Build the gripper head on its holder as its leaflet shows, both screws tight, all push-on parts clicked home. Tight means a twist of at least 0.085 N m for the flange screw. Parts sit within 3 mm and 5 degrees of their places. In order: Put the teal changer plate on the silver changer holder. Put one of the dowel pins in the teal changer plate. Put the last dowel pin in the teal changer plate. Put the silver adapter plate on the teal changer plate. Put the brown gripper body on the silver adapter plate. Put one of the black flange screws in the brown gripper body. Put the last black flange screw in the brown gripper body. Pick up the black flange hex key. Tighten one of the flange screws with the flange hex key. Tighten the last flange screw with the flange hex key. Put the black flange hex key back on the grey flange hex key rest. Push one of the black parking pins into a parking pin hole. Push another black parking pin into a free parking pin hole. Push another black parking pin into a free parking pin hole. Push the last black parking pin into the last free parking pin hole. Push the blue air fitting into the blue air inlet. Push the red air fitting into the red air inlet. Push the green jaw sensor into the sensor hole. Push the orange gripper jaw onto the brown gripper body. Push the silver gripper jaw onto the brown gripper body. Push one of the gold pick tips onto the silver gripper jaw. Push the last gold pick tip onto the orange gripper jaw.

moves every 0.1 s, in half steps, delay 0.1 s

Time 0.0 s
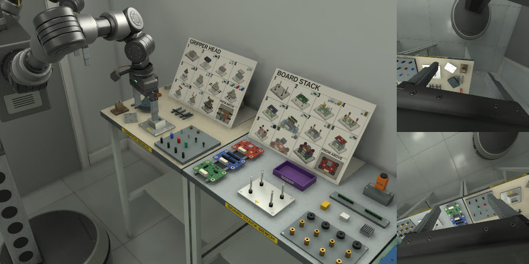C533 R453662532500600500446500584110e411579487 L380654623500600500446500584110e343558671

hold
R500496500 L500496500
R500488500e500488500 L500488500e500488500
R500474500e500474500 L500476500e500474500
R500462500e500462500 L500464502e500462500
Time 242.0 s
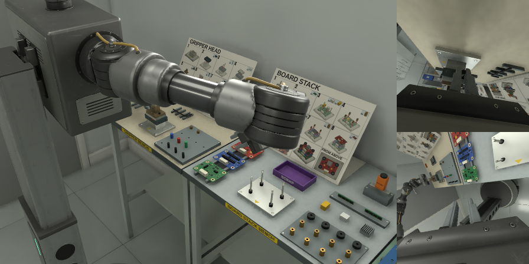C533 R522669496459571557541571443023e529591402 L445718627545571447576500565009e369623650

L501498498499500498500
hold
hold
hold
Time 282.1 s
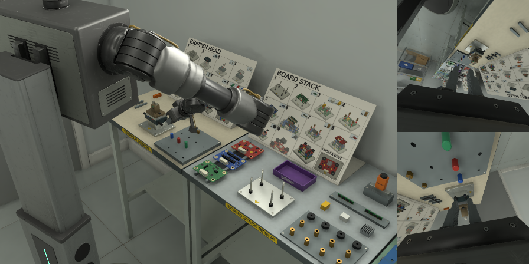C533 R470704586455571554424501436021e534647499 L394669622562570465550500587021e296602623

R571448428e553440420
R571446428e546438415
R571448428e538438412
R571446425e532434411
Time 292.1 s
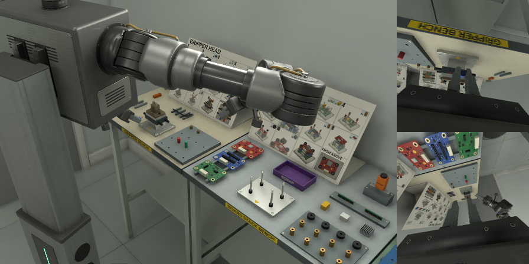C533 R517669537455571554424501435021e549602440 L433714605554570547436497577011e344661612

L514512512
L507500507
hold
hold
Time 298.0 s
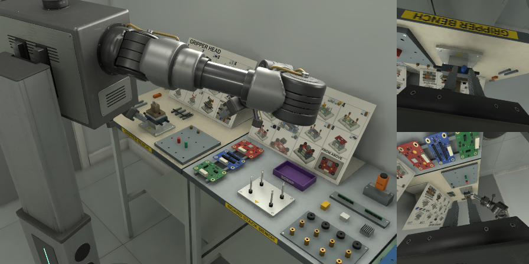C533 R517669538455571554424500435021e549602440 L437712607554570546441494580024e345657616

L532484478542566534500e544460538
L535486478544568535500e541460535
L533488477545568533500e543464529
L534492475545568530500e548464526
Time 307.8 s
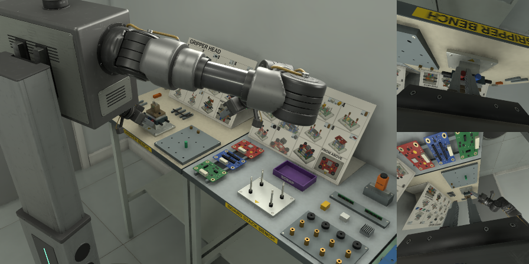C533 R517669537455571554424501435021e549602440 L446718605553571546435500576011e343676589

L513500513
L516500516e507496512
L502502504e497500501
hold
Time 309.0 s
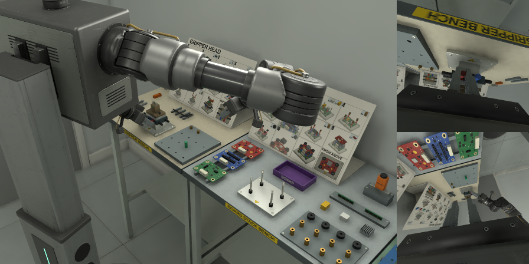C533 R518669538455571554424500435021e549602440 L446718605553571546434500576011e343676589

L500500500
hold
hold
hold
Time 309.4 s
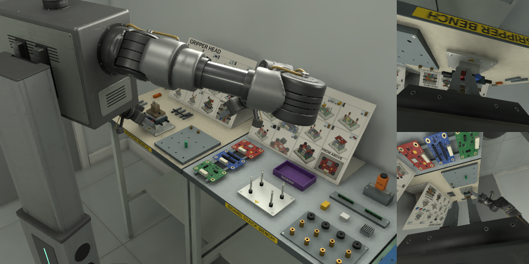C533 R518669538455571554424500435021e549602440 L446718605553571546435500576011e343676589

L500500500500500500514
L501500503500500500513
hold
hold
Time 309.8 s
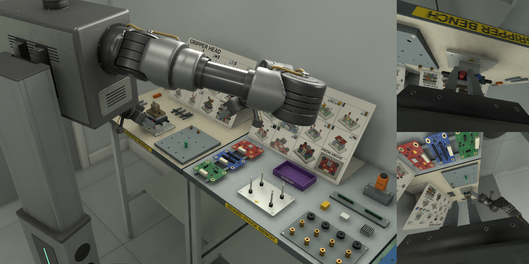C533 R518669538455571554424500435021e549602440 L446718605553571546435500576025e343676589

hold
hold
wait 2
L493488493
L484478484500502500500
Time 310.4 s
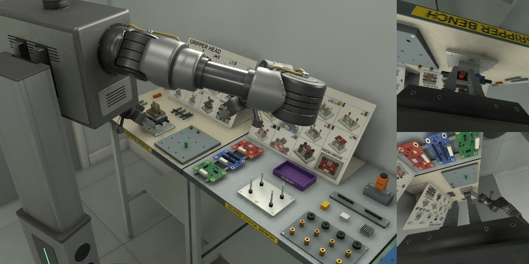C533 R518669538455571554424500435021e549602440 L446718605553571546435500576024e343676590

L483468479507512505500
L491466474514522512500
L508472474527540521500
L525480474537558530500e534482543
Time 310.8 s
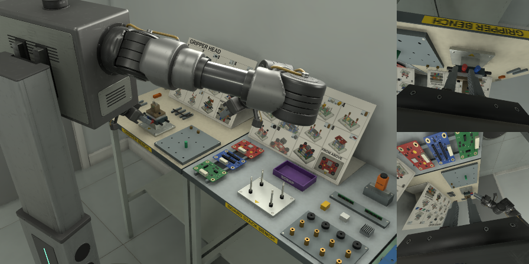C533 R517669538455571554424501435021e549602440 L443712600555571545444491582024e343675591

L535484478542566534500e537474552
L536486476544570535500e537472552
L535490473545570533500e536472546
L535492473546568532500
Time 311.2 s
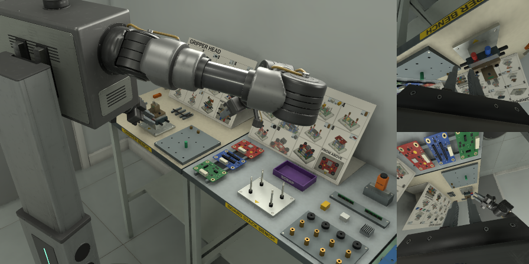C533 R518669538455571554424500435021e549602440 L450709595558571540493456589024e350670600

L539494471547570530500
L540496469548572528500
L540500469547572527500
L540500469547570527504
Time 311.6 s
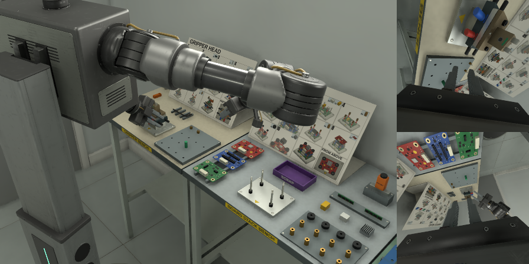C533 R518669538455571554424500435021e549602440 L458708590561571535545433559024e359665608

L540500469550570527500
L539500468551572525500
L541498468550572522497
L541500468551572521500
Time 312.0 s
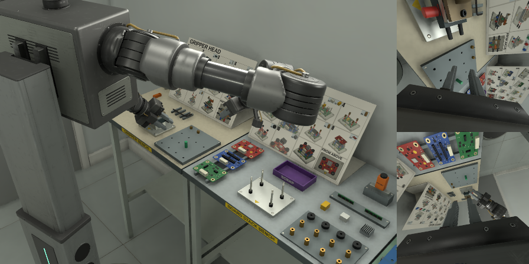C533 R518669538455571554424500435021e549602440 L467708584564572529574433502028e368660612

L540500469552572519500
L539500471554572520500
L539500471552570519500
L536500472554570517500
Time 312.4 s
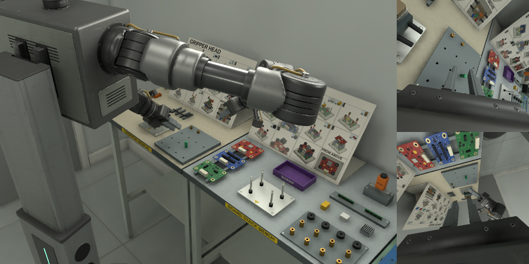C533 R518669538455571554424500435021e549602440 L476708577567571522567455441025e381652616

L536498472556572514500
L535502473553568512500
L528514480542554509500
L516526487527536506500
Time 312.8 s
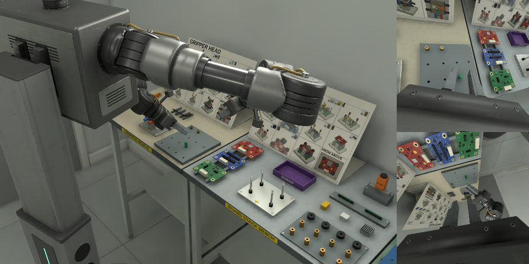C533 R518669538455571554424500435021e549602440 L483708572569570516531491405025e397640618

L507526493514518505500
L501520498
L498514499
hold
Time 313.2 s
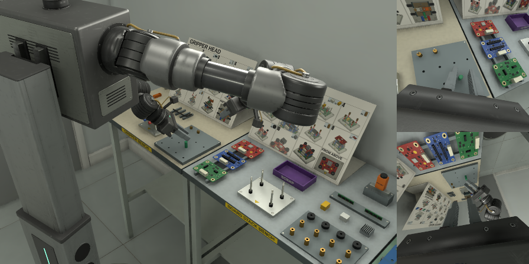C533 R518669538455571554424500435021e549602440 L485713571569571515520501402025e403637616

hold
hold
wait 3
L499508502
L499516502498502499500
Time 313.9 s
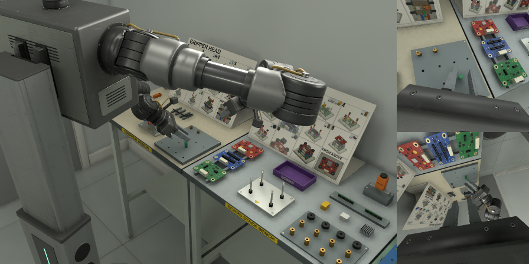C533 R518669538455571554424500435021e549602440 L485714571569571515520501402025e403638615

L498524499
L498528499
L498532499
L500528500
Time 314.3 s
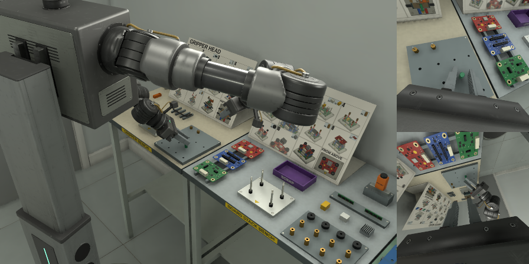C533 R518669538455571554424500435021e549602440 L485719571570571513519500402025e404639614

L498520499
L499510502
L499504502
hold
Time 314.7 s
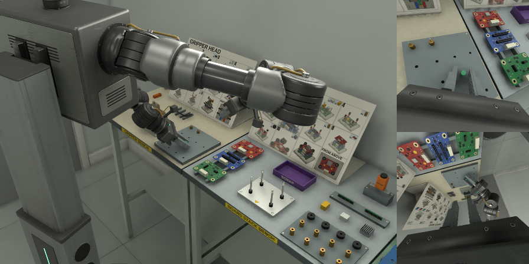C533 R518669538455571554424500435021e549602440 L485722571570571513519500402025e404641613

hold
L500500500500500500475
hold
hold
hold
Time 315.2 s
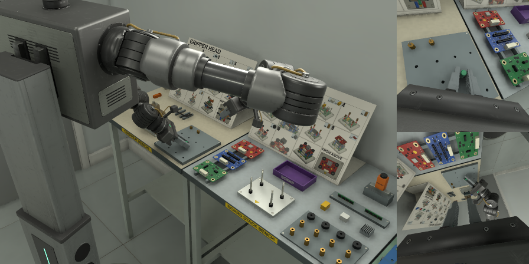C533 R518669538455571554424500435021e549602440 L485723571570571513519500402011e404641613

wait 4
L498492499
L498484499
L500470500
L499458502498498499500
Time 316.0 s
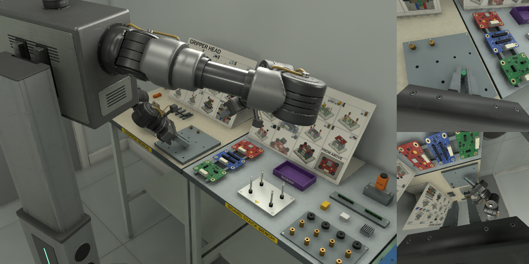C533 R518669538455571554424500435021e549602440 L484721571570571513519500402010e404640613

L491454506489488498500
L483460510477472494500
L472472520464454490500e450524517
L466482525453442487500
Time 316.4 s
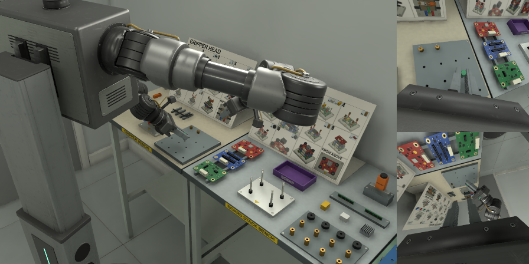C533 R518669537454571554424500435021e549602440 L483713572570570514528492404010e399639617

L461488529449434487500
L460490531447432486500
L460490531447432486500
L459490528447432486500
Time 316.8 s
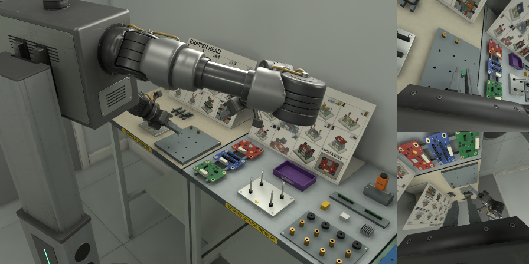C533 R518669538455571554424500435021e549602440 L475709577568570520563458435010e384649618

L459490528448432484500
L461488529449432479500
L461488529451430476500
L460488531451430476500
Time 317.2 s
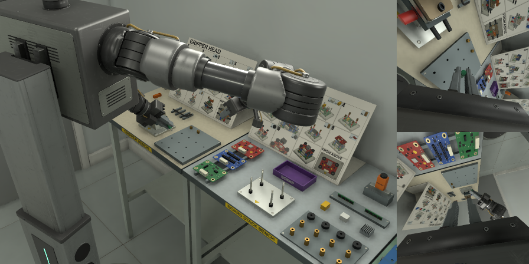C533 R518669538455571554424500435021e549602440 L467707583565571526575434491010e369658614

L459490532449428475500
L459488532449428475500
L457488531449428475500
L457488531450428473500
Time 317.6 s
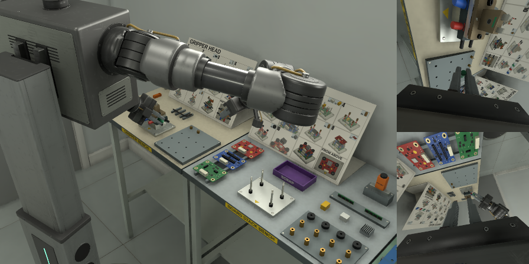C533 R518669538454571554424500435021e549602440 L458705589563571533552431551010e359663611

L459490532453430470500
L459490532454430468500
L461488532455428467500
L461490532455428467500e485538444
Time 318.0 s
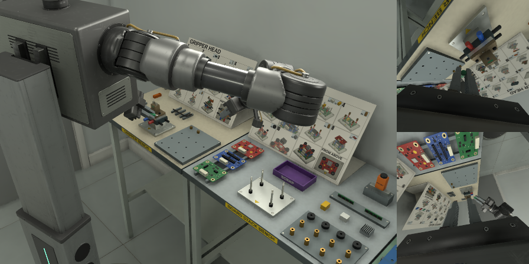C533 R518669538455571554424500435021e549602440 L449702595559571538502451587010e353666607

L461492532456428465500e466554409
L461496532458430466500e456558390
L474506531466446475500e460536424
L491518530478464483500
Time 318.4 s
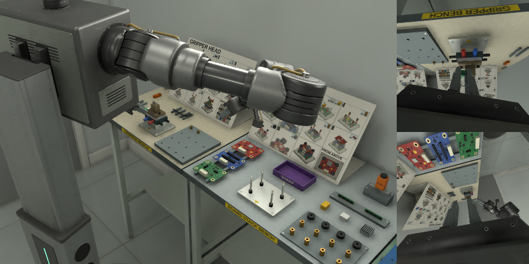C533 R518669538454571554424500435021e549602440 L440700601555571544449487585010e347675591

L511528530491482492500
L522528525
L519518515
L513506506
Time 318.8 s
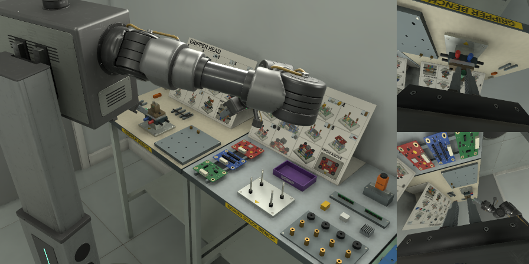C533 R517669538455571554424500435021e549602440 L440705607553571547434499575010e342676589

L507498500
hold
hold
L502500501498500499500
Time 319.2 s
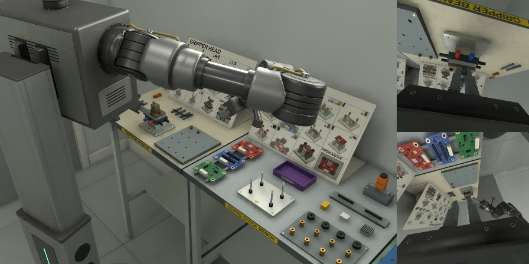C533 R517669537455571554424501435021e549602440 L443706608553571547435499576010e341675589

hold
hold
hold
hold
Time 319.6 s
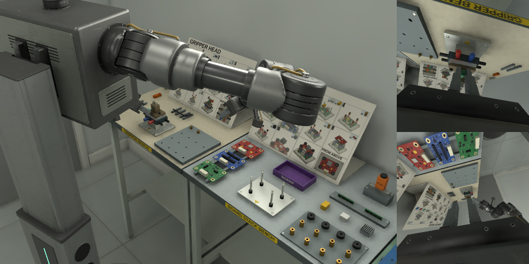C533 R518669538455571554424500435021e549602440 L443706608553571546434500576010e341676589

hold
L502500501
L503500502
L505500503
L508500506e504498508
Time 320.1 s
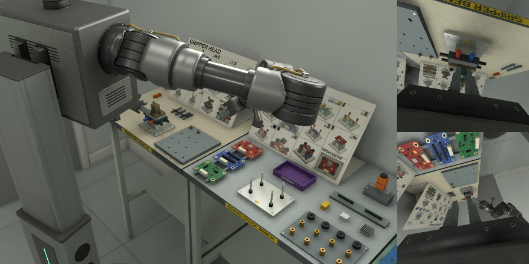C533 R518669538455571554424500435021e549602440 L443706609553571546435500576010e341676589

L510500507
L510500507
L510500507
L509500508
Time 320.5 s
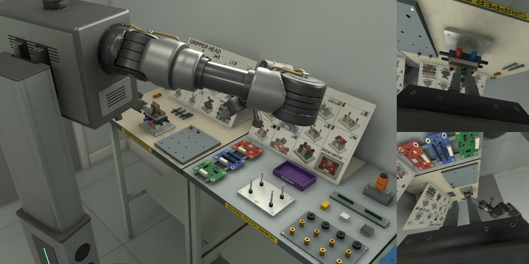C533 R518669538455571554424500435021e549602440 L445706610553571546434500576010e342675590

L510500507
L510500507500502500500
L510500507
L512500511
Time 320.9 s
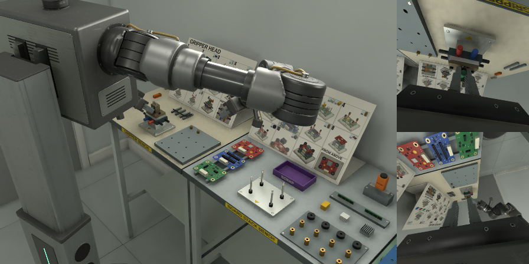C533 R517669537455571554424501435021e549602440 L446706611553571546434500576010e343676590

L514502512
L515502513
L503502502500500500500
L502504501501500498500
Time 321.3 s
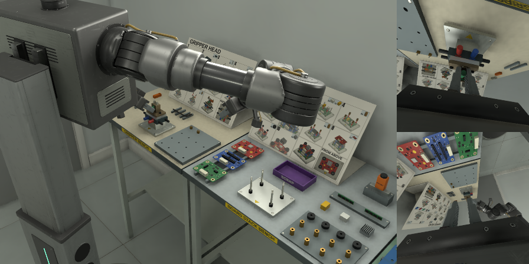C533 R517669537455571554424501435021e549602440 L447705612553572545435500576010e343676589

hold
hold
hold
hold
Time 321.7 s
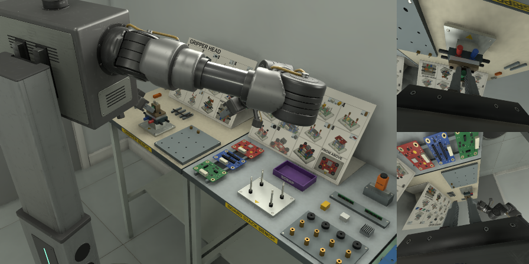C533 R517669537455571554424501435021e549603440 L447706611553572546435500576010e343676590

L502502501500500500500
hold
hold
hold
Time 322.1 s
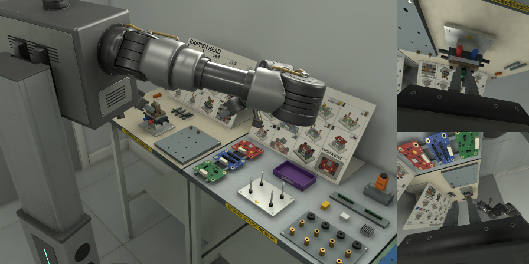C533 R517669537455571554424500435021e549602440 L447706611553571546434500575010e343676590

L502500501500500500514
L503502502500500500513
L503502502503502499500
hold
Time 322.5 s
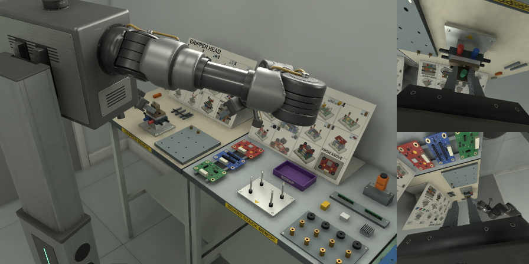C533 R517669537455571554424501435021e549602440 L447706611553571546434500575023e343676590

hold
hold
L493490495
L487478491
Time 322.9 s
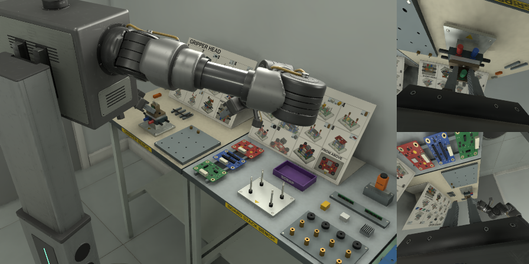C533 R517669537455571554424501435021e549602440 L447706611553571546435499576023e343676590

L480466494505510506500
L480462501514518512500
L489466519519528518500e485496504
L500474536523534523500e476526443
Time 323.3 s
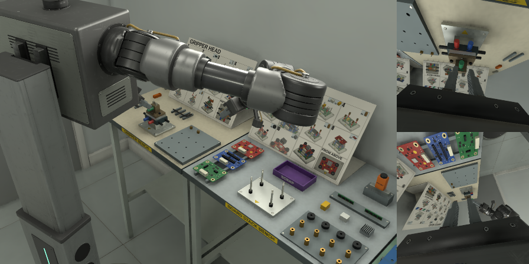C533 R518669537455571554424500435021e549602440 L443698611554571546442491581023e342672596

L500480543526536525504e489544406
L500482546527538524500e523546395
L500490553528540526500e551542401
L499496558530542528500e567528430
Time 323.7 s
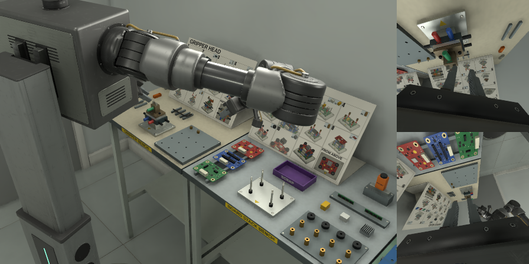C533 R517669537455571554424501435021e549602440 L444694620553572545469467589027e342679581

L501496569535548531500e571512474
L501500580538556536500e557494530
L502500589543562539503e533476579
L503500592544564542500e505460610
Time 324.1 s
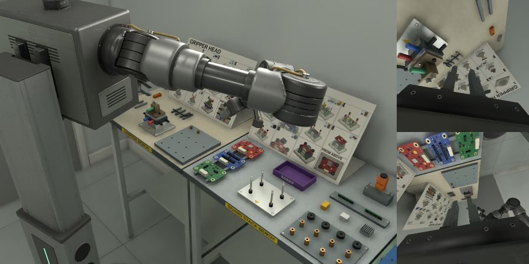C533 R518669537455571554424500435021e549603440 L444694635553573544512442581027e355682574

L504500593544564542500e489448619
L504500593543564539497e483440614
L503500592543566539500
L504502590543566539500
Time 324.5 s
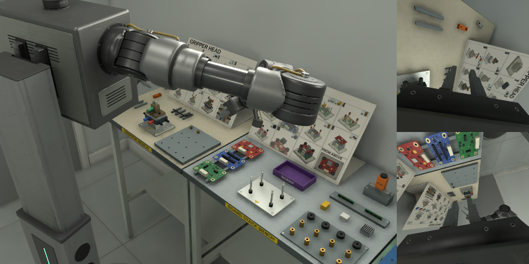C533 R517669538455571554424500435021e549602440 L445694654551574544561433543030e354672598

L504508590545568540500
L504520583545568540500
L504534573543568539500
L503548563544570538500
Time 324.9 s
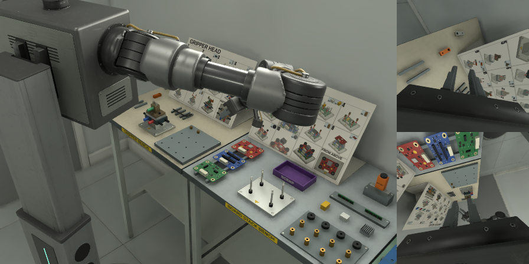C533 R518669538455571554424500435021e549603440 L446696670550575543585447494027e352658616

L502562554544570538504
L502574547546570539500
L501574537538560533500
L502572526527544524500
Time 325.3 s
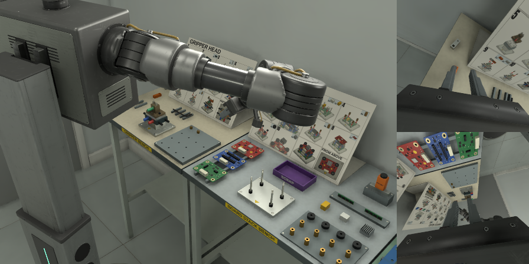C533 R518669538455571554424500435021e549603440 L446710683549576541575487435031e355649624

L503556514517524514500
L502540501508510506500
L501520498
L499510497498500499503
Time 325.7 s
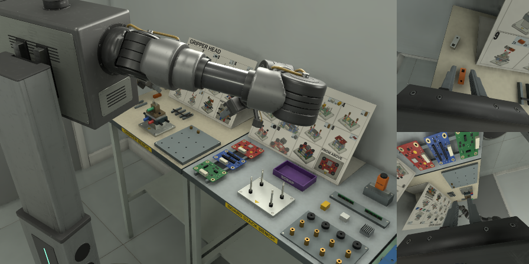C533 R518669538455571554424500435021e549603440 L446721686549577541564501423031e361648625

hold
hold
L501500498500500500495
hold
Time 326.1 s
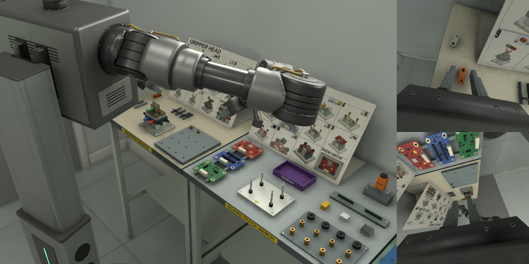C533 R518669538455571554424500435021e549603440 L446721686549577541564500423034e362648624

hold
hold
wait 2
L500502500
L498504499
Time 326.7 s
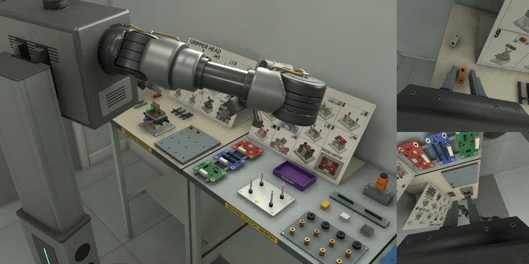C533 R518669538455571554424500435021e549603440 L447721686549577541564500423029e362648624

L499508497501500498500
L499510497
L499510497
L498508499
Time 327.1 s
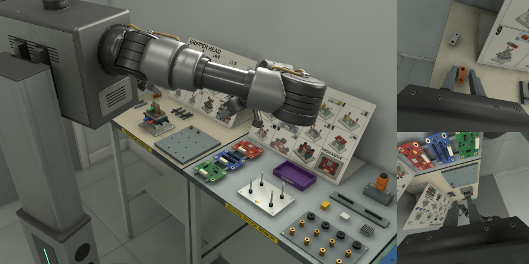C533 R518669538455571554424500435021e549603440 L447723685550576541564500423029e362649624

L498510499
L500510500
L500510500
L500510500
